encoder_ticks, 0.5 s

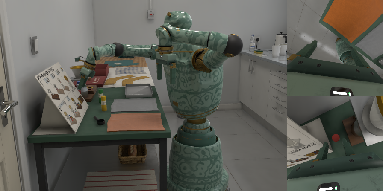R joints 111 21 -94 71 104 -106 116, 694 -176 114, 36 -23 -90, -54 -84 0, 45. L joints 159 68 -122 118 157 -122 89, 418 332 214, 0 0 -100, 0 -100 0, 110. Torso joints 207. Base. Camera 1085 1500 492, -41 -87 -25, -90 43 -2
3309,2292,984,2856,3235,847,3368,45,3852,2818,662,3392,3838,665,3057,110,207,0,0,2048

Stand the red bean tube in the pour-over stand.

3262,2293,984,2821,3168,903,3315,45,3852,2818,662,3393,3838,664,3057,110,206,0,0,2048
